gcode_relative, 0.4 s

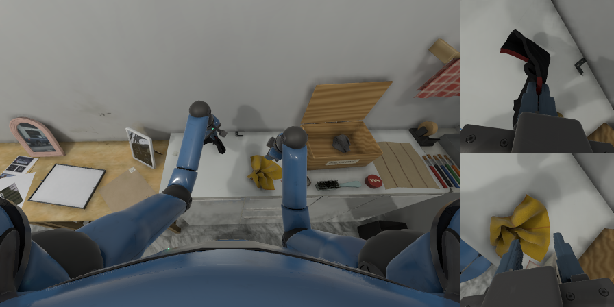R 509 -176 189, 36 9 -93, 81 -52 26, 47. L 623 81 156, 24 -13 -96, 63 -73 26, 6. Base. Head 0 58. Camera 99 0 832, 53 0 -85, 0 -100 0

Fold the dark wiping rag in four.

T2 G91 G1 X-13.7 Y12.3 Z-38.6 A-0.9 B2.4 C2.0 S5.7
